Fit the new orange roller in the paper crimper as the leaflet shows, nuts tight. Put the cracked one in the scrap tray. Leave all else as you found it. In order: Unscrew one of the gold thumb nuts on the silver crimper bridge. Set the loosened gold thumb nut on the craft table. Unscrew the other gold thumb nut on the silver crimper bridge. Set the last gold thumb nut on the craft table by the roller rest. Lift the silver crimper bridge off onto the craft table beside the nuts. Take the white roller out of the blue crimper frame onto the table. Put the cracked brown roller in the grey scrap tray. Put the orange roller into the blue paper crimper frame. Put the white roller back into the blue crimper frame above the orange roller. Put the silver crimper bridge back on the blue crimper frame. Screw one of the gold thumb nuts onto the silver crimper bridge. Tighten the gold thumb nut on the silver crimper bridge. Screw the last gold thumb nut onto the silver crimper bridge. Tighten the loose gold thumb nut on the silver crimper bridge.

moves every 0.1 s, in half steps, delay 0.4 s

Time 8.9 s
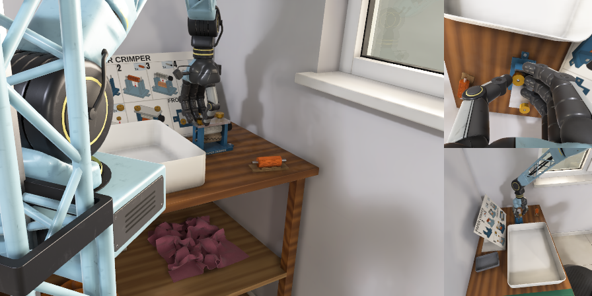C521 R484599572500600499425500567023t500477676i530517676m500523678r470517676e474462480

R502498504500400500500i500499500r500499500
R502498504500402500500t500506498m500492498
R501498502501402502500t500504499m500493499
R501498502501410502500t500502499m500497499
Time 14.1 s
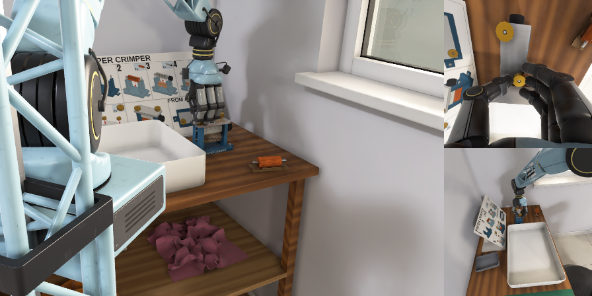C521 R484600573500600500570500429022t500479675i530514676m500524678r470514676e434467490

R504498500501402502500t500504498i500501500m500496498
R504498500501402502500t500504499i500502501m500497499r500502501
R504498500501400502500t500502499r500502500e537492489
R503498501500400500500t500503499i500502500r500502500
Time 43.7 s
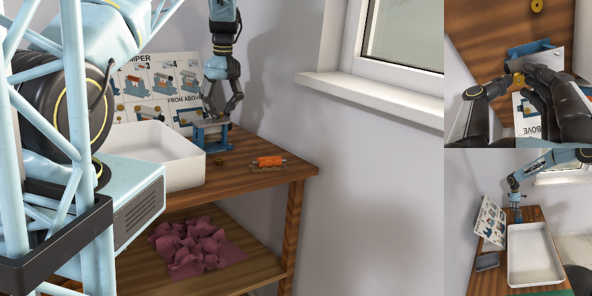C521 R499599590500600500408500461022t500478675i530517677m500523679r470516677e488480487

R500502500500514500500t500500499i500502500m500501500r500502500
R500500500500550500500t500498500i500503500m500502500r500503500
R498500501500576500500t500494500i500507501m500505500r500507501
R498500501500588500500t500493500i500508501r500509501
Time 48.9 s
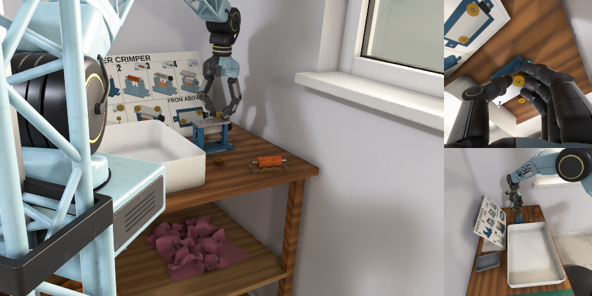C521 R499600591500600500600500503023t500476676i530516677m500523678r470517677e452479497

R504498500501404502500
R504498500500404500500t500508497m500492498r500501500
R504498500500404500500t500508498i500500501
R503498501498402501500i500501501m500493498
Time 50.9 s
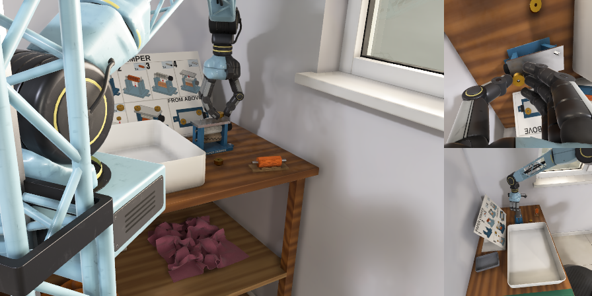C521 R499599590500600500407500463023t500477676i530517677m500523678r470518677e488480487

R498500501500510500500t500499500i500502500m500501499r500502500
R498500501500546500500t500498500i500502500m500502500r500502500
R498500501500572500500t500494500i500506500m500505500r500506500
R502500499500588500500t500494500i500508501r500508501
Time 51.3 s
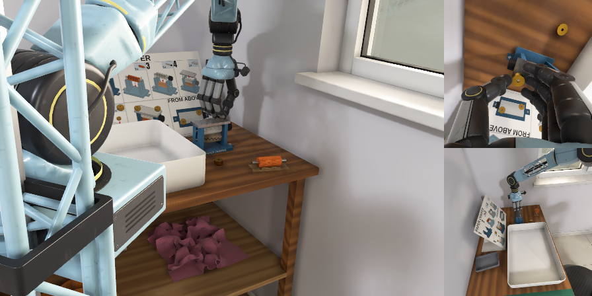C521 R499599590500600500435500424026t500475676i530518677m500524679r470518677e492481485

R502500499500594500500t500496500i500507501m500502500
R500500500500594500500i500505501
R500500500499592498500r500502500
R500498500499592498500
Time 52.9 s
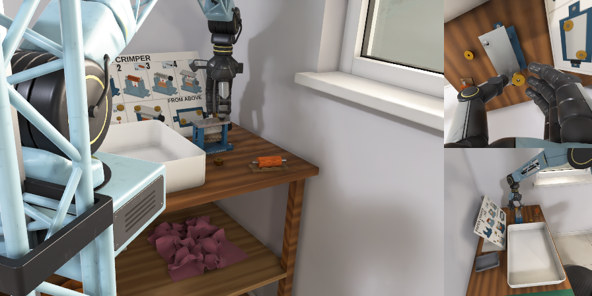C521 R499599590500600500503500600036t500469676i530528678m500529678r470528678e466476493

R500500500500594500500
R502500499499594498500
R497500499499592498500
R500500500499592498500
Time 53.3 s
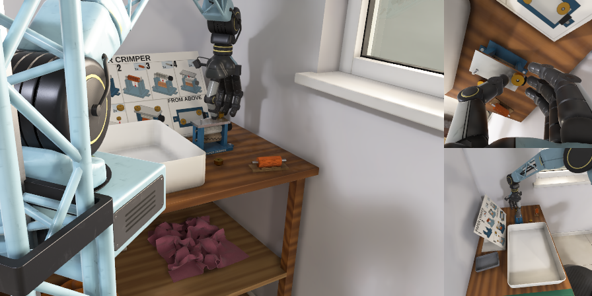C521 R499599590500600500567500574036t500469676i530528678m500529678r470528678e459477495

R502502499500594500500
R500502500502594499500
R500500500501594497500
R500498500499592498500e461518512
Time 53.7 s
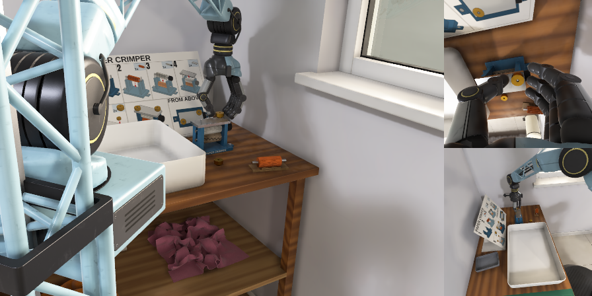C521 R499599590500600500599500515036t500469676i530528678m500529678r470528678e453479498

R500500500499592498500
R500502500500594500500
R500500500500592500500t500503500i500498500m500497500r500498500
R502500499499584498500t500505500i500495500m500494500r500495500
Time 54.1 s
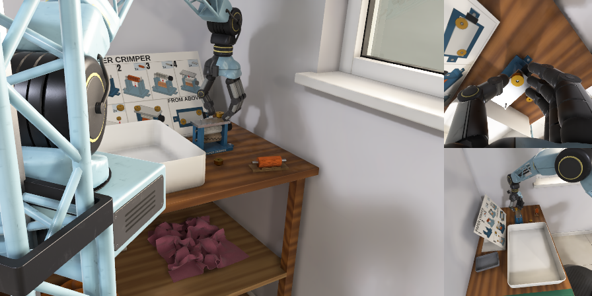C521 R499599590500600500586500449036t500469676i530528678m500529678r470528678e446481500

R500500500499570498500t500505500
R500500500500540500500t500505500i500495500m500494500r500495500
R500500500500514500500t500501500i500499500m500499500r500499500
Rt500507497i500497499m500495498r500497499
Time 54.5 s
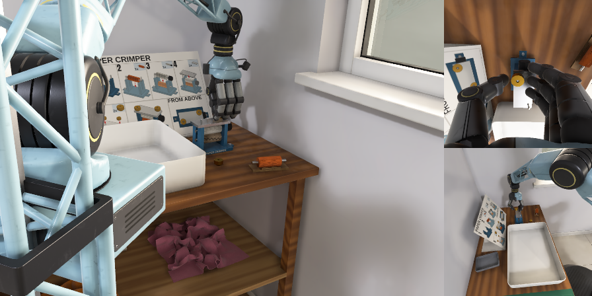C521 R499599591500600500535500406034t500470676i530527678m500527678r470527678e440485502

Rt500515495i500493498m500491497r500493498
R502500499500492500500t500520492i500490497m500489496r500491497
R502498499500466500500m500488496
R501498497500440500500i500494498m500486495r500495498
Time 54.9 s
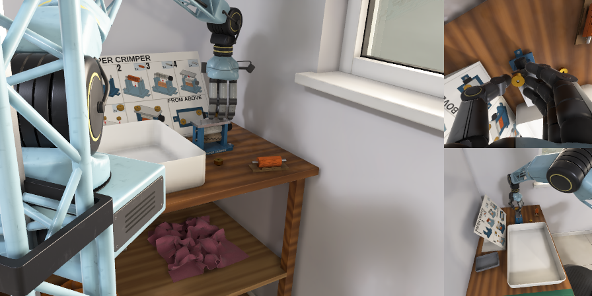C521 R499599591500600500510500401025t500475676i530522678m500523679r470523678e438486502

R503498496501420502500t500515495i500498500m500486496r500498500
R503498496501408502500t500512496i500501501m500487497r500500501
R503498496500404500500t500510496i500503501m500490497r500502501
R503498496500404500500t500509497i500503501m500491498r500503501
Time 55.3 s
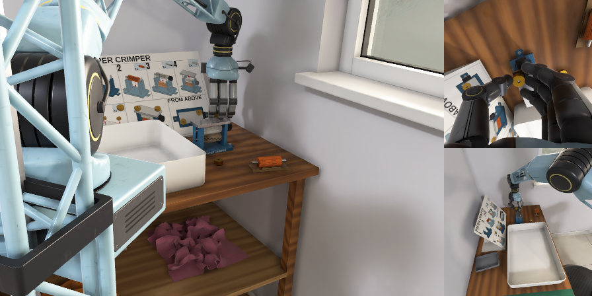C521 R499600591500600500526500403022t500479675i530513675m500523678r470514675e440485502

R503498496501404502500t500506498i500504501m500492498r500503501
R503498496501404502500r500503501
R504498498501404502500t500505499
R504498498500404500500t500506498e528490492
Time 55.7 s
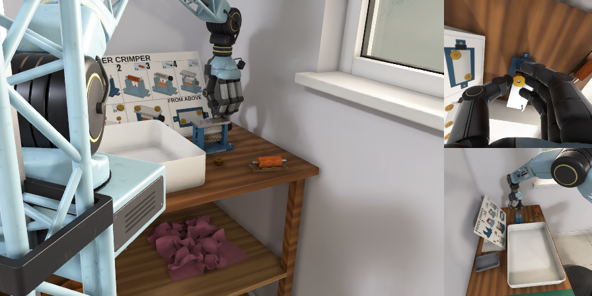C521 R498600591500600500579500439022t500478675i530514676m500523679r470514676e446481500

R504498498500404500500
R504498498500406500500m500494498
R504498498501406502500r500501500
R504498498501404502500
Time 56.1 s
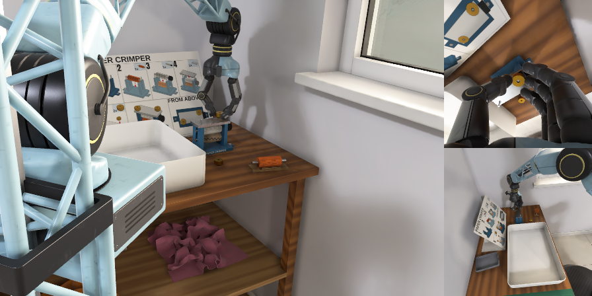C521 R499599591500600500600500503023t500476676i530517677m500522679r470517677e453479497

R502498499500404500500
R502498499500404500500t500509497m500492498r500499500
R502498499498404501500
R503498501498402501500i500499500
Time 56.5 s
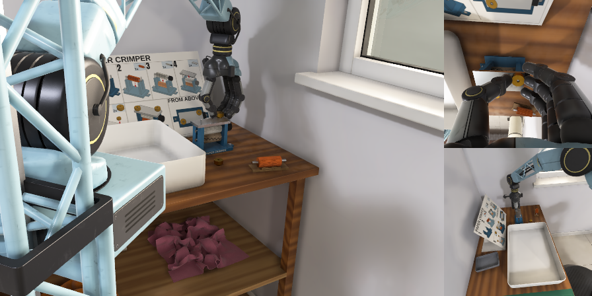C521 R499599590500600500576500565023t500476676i530517677m500522679r470518677e459477495

R503498501501400502500
R503498501501400502500
R503498501500400500500t500507498i500501500
R501498502500400500500t500506498m500493497r500501500
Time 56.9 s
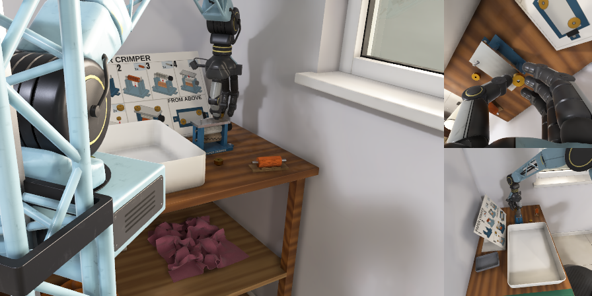C521 R498600590500600500517500599023t500477676i530517677m500523679r470517677e466476493

R500498500500400500500t500505499m500493498
R502498499500402500500
R500498500498404501500
R500498500499406503500t500506498m500492497
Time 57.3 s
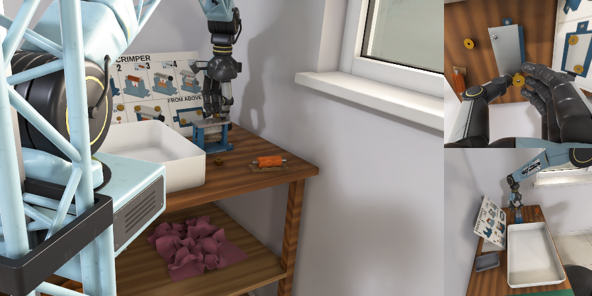C521 R499600590500600500447500585023t500477676i530516677m500523679r470517677e474476491

R500498500501406502500t500505498
R500498500500406500500m500493498
R500498500500406500500
R500498500500406500500
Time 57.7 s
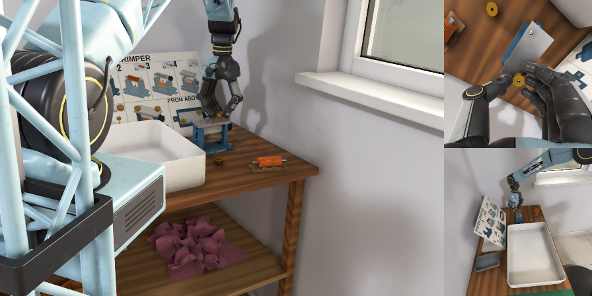C521 R499599590500600500405500530023t500477676i530517677m500523679r470518677e481477489

R499498498500414500500t500502499m500496499
R499498498500424500500t500499500m500500499
R499498498500446500500i500501500m500501500r500501500
R500498500500474500500
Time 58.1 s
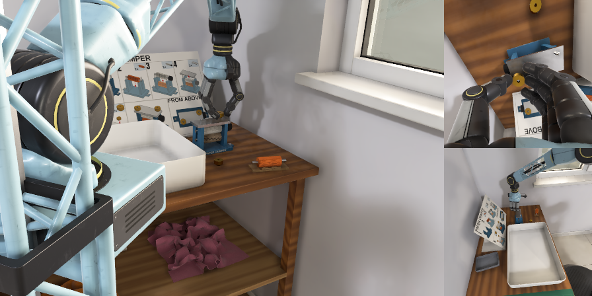C521 R499599590500600500407500463023t500477676i530517677m500523679r470518677e488479487

Rt500499500i500502500m500501500r500502500
R498500501501498502500i500503500m500502500r500503500
Rt500494500i500506500m500506500r500506500
Rt500493500i500508501m500505500r500507501
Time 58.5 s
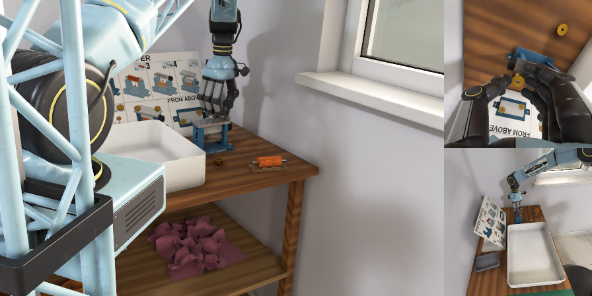C521 R499599590500600500435500424026t500475676i530518677m500524679r470518677e492481486

Rt500495499i500507501m500502499r500506501
Rr500504501
hold
R500500500500518500500r500502500
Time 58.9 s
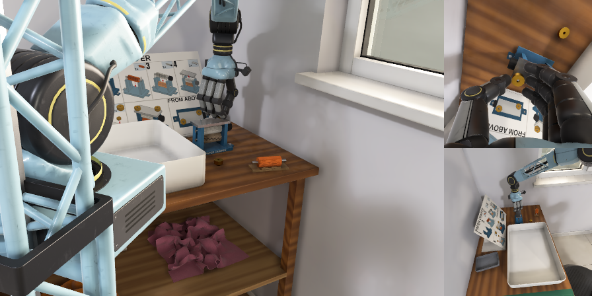C521 R498599590500600500437500423032t500472676i530522677m500528679r470523677e492481485

R500500500500546500500t500501500i500501500r500501500
R500500500499570498500
R500500500500586500500
R500500500500594500500
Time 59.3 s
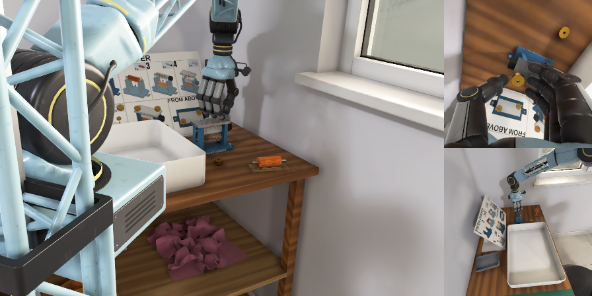C521 R498599590500600500435500424037t500469675i530527678m500528678r470527678e492481485

R502500499500596500500
R500500500500594500500
R500500500500594500500
R500500500499594498500
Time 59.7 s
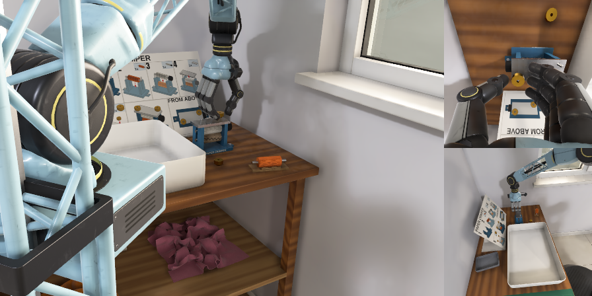C521 R499599590500600500406500467036t500469675i530528678m500528678r470528678e486479487

R500500500499596498500
R500500500500596500500
R502500499500594500500
R500500500500594500500
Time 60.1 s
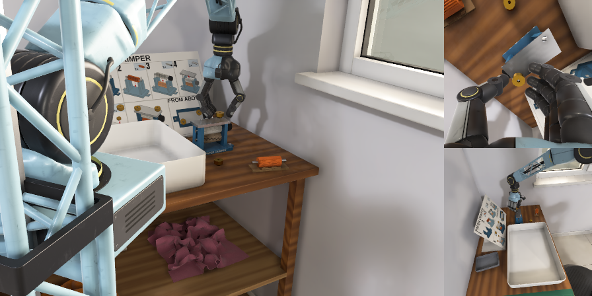C521 R499599590500600500407500536036t500470675i530528678m500528678r470528678e479477489

R498500501500594500500e457498513
R500500500499596498500
R500500500499596498500
R500502500500594500500
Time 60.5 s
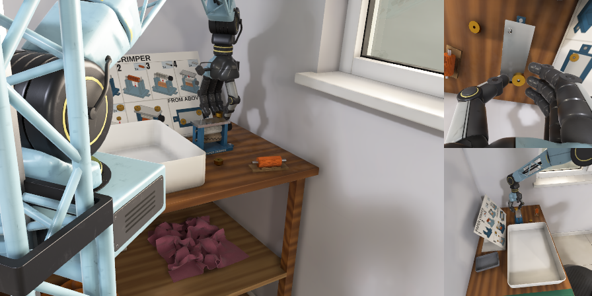C521 R499600590500600500451500587036t500470675i530528678m500528678r470528678e472476491

R502500499500594500500
R499500498499594498500
R500500500499594498500
R498502501500594500500
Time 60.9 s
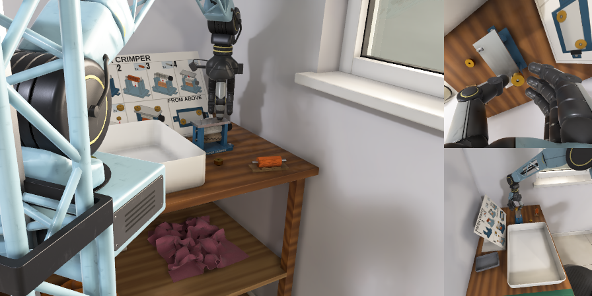C521 R499600591500600500519500598036t500470675i530528678m500528678r470528678e464477494

R500502500502596499500
R500502500499596498500m500499500r500499500
R500500500499594498500t500504500i500496500m500496500r500496500
R503500501499594498500
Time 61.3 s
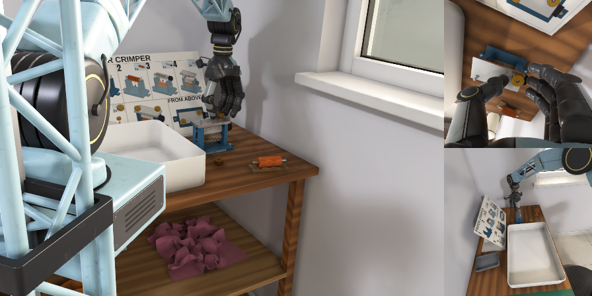C521 R499600591500600500577500563036t500470675i530528678m500528678r470528678e457478496

R500500500500588500500m500496500r500496500
R500500500500578500500t500499500i500496500m500496500r500496500
R502502499500538500500m500496500r500496500
R499500498500480500500i500496500m500496500
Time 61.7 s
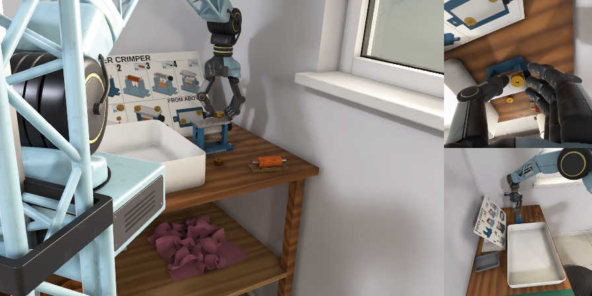C521 R499600591500600500600500499032t500471675i530526678m500526678r470526678e451480499

R499500498500434500500t500503500i500501500m500501500r500501500
R500500500500412500500t500506499i500500499m500499500r500500499
R500500500500406500500t500508498i500499499m500498499r500498499
R500498500500404500500t500507498
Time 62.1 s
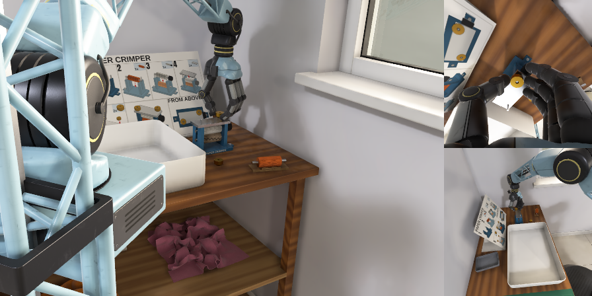C521 R499600591499600500591501459027t500471675i530522678m500522678r470521678e449481499

R502498499501404502500i500498500m500496499
R502498499501404502500
R502498499501406502500t500505499r500499500
R502498499500406500500
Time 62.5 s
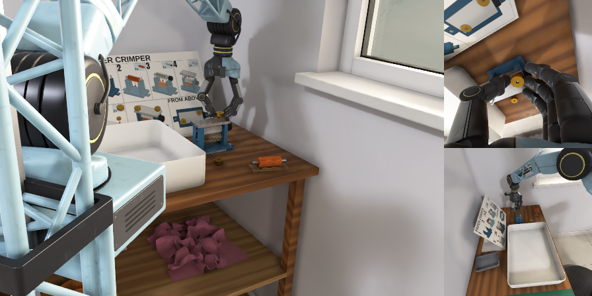C521 R499600591500600499598500521024t500475675i530521677m500522678r470520677e455479497

R502498499500404500500m500495499r500499500
R502498499501404502500t500506499i500499500r500499500
R503498501501406502500e529500491
R501498502500406500500m500494498r500499500
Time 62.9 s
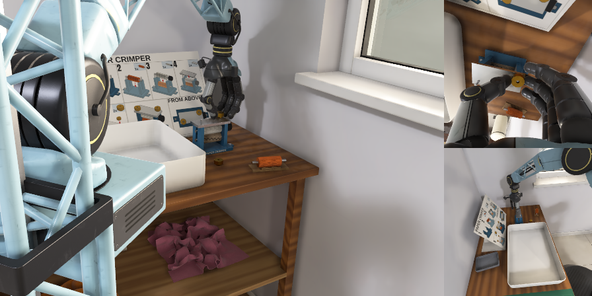C521 R499600590500600500561500579023t500476675i530520677m500522678r470519677e462477495

R500498500500404500500i500499500m500493498r500499500
R500498500500404500500t500506498
R501498502498406501500i500499500r500499500
R501498502498406501500i500499500r500499500
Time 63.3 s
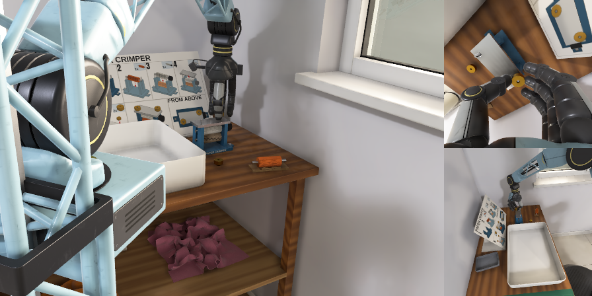C521 R499600590500600500496500600023t500476675i530519677m500523678r470518677e468476493

R500498500501404502500
R500498500501404502500
R500498500500406500500
R500500500500406500500
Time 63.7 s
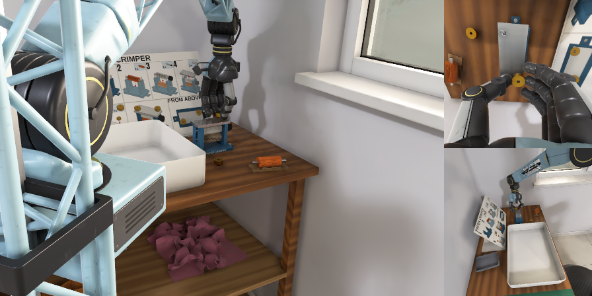C521 R499600590500600499433501574023t500476676i530518677m500523678r470517677e475477491

R498498501500404500500
R500498500500404500500
R500498500498406501500
R499498498498412501500
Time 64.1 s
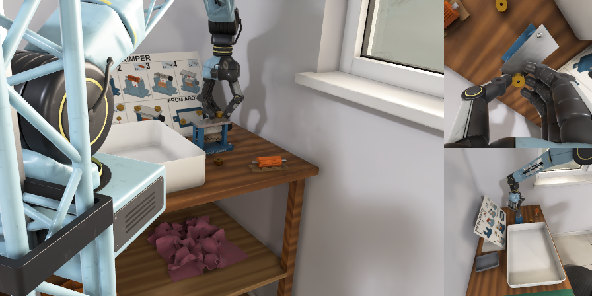C521 R499600590500600500401500514023t500477675i530518677m500523678r470517677e482478488

R500500500501422502500
R497500499501444502500
R499498498
hold
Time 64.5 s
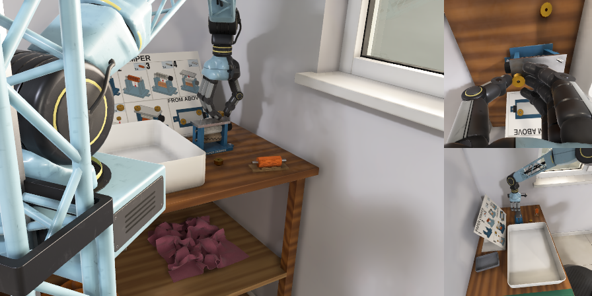C521 R498600590500600500415500447023t500477675i530518677m500523678r470517677e489480487

R500496500500500500500
hold
hold
hold
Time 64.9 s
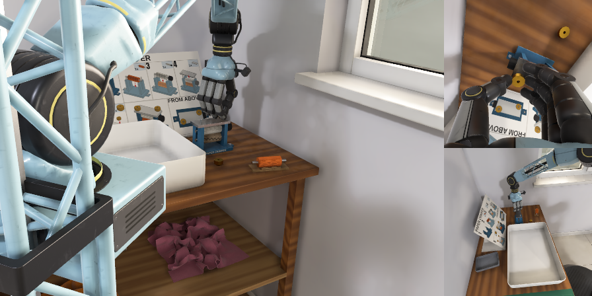C521 R498600590500600500437500423023t500477675i530518677m500523678r470517677e491481486

R499498498
R499494498
R500490500
R500486500
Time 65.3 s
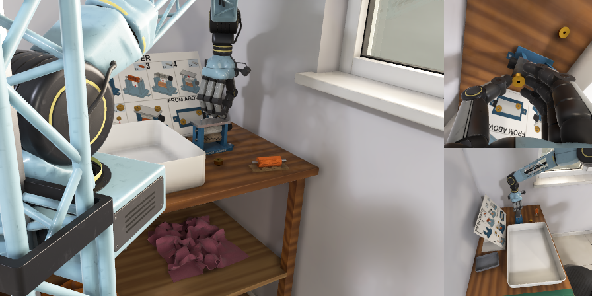C521 R498599590500600500437500423023t500477675i530518677m500523678r470517677e491481486

R500482500m500492497
R500480500
R500480500
R500482500
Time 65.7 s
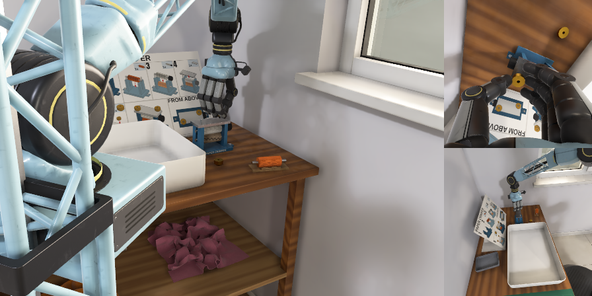C521 R498598590500600500437500423023t500477675i530518677m500523678r470517677e491480485

R500488500
R500494500
hold
hold
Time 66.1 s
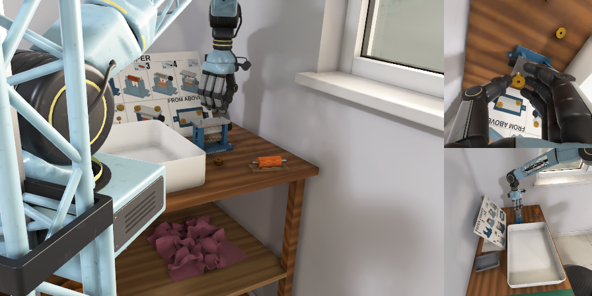C521 R498594590500600500437500423023t500477675i530518677m500523678r470517677e491478484

R503488492500514500500
R508476485500532500500
R517472473500558500500
R525478462500580500500
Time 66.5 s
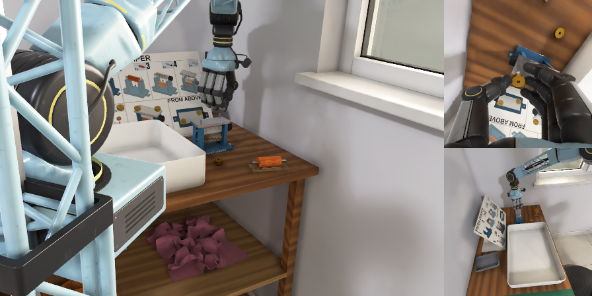C521 R498593590500600500437500423023t500477675i530518677m500523678r470517677e491478484

R527486456500592500500
R528492454499596498500
R528502454499598498500
R528510454498600501500
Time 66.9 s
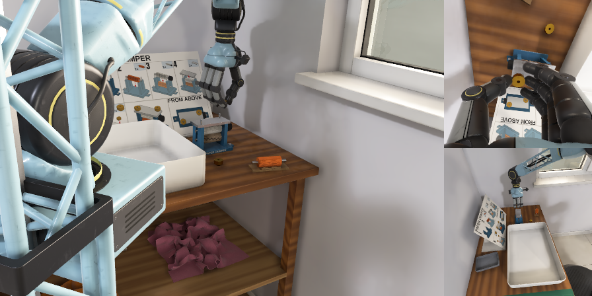C521 R501589585500600500412500453023t500477675i530518677m500523678r470517677e489471480

R528514454500602500500
R527522456500602500500
R522530461500602500500
R522538464498602501500
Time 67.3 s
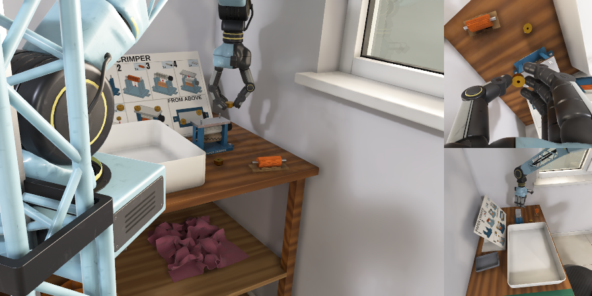C521 R507589575500600500403500522023t500477675i530518677m500523678r470517677e485464476

R518542470497602499500
R514546475499602498500
R510550481499602498500
R509552484500600500500
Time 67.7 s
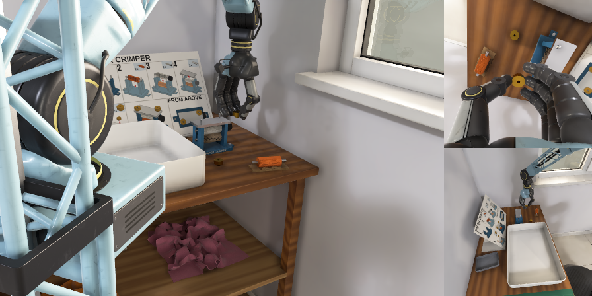C521 R512595567499600500444499583023t500477675i530518677m500523678r470517677e480461476

R508554489500586500500
R505554493499568498500e474526532
R500556496499542498500
R499556498502518499500
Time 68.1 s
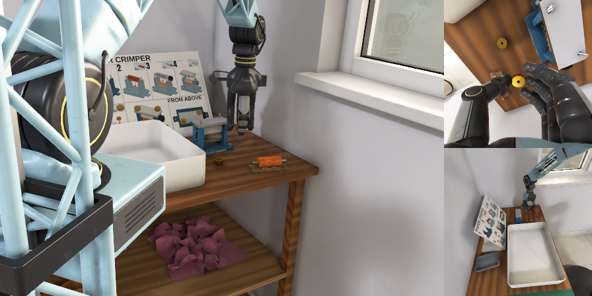C521 R515605563499600500515500599023t500477675i530518677m500523678r470517677e474464482

R501550497
R502542499500500500500
R498530501500500500500
R498520501t500504499m500493498
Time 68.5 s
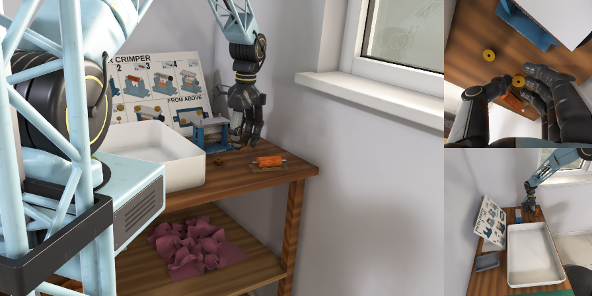C521 R515617562500600500548501588023t500477675i530518677m500523678r470517677e472470488

R500508500t500501500m500497499
R500504500t500499500m500501500
Ri500501500r500501500
R499504498t500499500i500502500m500502500r500502500
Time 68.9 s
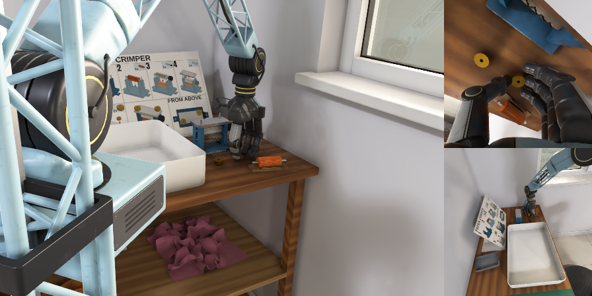C521 R516624562500600500548500588023t500477675i530518677m500523678r470517677e473474490

Rt500499500
Rt500497500i500503500m500504500r500503500
Rt500492500i500508500m500508500r500509500
Rt500490501i500509501m500509501r500510501
Rt500490501m500508501
Rt500492501i500504501m500506501r500504501
